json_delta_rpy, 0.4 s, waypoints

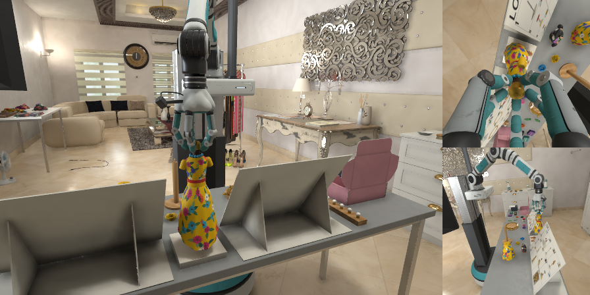R 654 -241 332, 0 0 -100, -81 59 0, 32, tips 0 -24 147, 23 -7 146, 14 19 146, -14 20 147, -23 -8 147. Base. Camera 1306 -432 493, -90 37 -24, 38 93 1

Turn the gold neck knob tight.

{"arm": {"position": {"x": -0.7, "y": 0.7, "z": 1.0}, "rotation": {"roll": 0.0, "pitch": 0.2, "yaw": -0.1}, "grip": 0.17, "thumb": {"thumb_x": 0.0, "thumb_y": 4.0, "thumb_z": 0.0}, "index": {"index_x": -3.0, "index_y": 1.0, "index_z": 0.0}, "middle": {"middle_x": -2.0, "middle_y": -2.0, "middle_z": 0.0}, "ring": {"ring_x": 3.0, "ring_y": -4.0, "ring_z": -1.0}, "little": {"little_x": 4.0, "little_y": 2.0, "little_z": -1.0}}, "base": {"forward": 0.1, "left": 0.2, "turn_left": 0.0}}
